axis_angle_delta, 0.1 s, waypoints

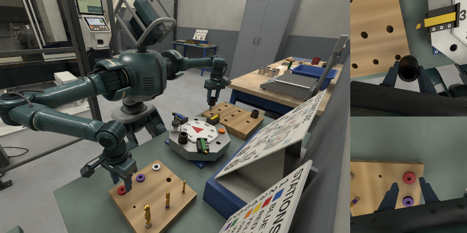R 351 -416 872, 0 0 -100, -99 -13 0, 47. L 351 231 959, 0 0 -100, -54 -84 0, 40. Base. Camera 687 -593 1350, -51 69 -51, 79 61 4

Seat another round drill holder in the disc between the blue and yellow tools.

right position: -0.1 0.0 0.0
left position: -0.5 -4.2 1.0; rotation: 0.00 0.00 -1.00 31.6; gripper: 3.0
base: -0.1 0.0 0.0
